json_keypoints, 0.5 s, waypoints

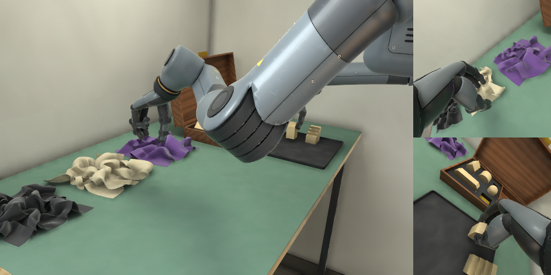R 397 -442 846, -9 0 -100, 100 0 -9, 26, tips 17 25 123, 25 68 125, 6 67 125, -13 41 59. L 606 70 909, 1 -2 -100, -100 -1 -1, 40, tips 17 -18 124, 26 -75 124, 6 -75 125, -13 -40 66. Base. Camera 42 745 1224, 48 -81 -34, -85 -52 4
{"right": {"points": [407.6, -441.3, 965.3, 373.9, -441.6, 847.9, 419.3, -441.6, 843.7], "thumb": [16.9, 25.1, 123.1], "index": [25.4, 67.6, 124.8], "middle": [5.6, 66.8, 124.6], "ring": [-13.3, 40.5, 58.7]}, "left": {"points": [605.6, 72.1, 1029.2, 576.3, 69.6, 909.0, 636.6, 70.4, 909.4], "thumb": [16.6, -18.3, 123.7], "index": [26.1, -74.7, 124.4], "middle": [5.6, -75.3, 125.1], "ring": [-13.1, -40.1, 66.5]}, "base": [0.0, 0.0, 0.000]}

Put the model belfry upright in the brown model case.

{"right": {"points": [419.1, -440.7, 1030.8, 392.9, -441.0, 912.7, 423.3, -441.0, 909.9], "thumb": [16.9, 37.1, 121.2], "index": [24.5, 61.6, 123.5], "middle": [5.6, 60.6, 122.6], "ring": [-13.3, 41.3, 57.5]}, "left": {"points": [605.5, 72.3, 1029.2, 576.0, 69.7, 909.0, 636.8, 70.6, 909.5], "thumb": [16.5, -18.4, 123.7], "index": [26.0, -74.8, 124.4], "middle": [5.6, -75.4, 125.1], "ring": [-13.2, -40.4, 66.5]}}
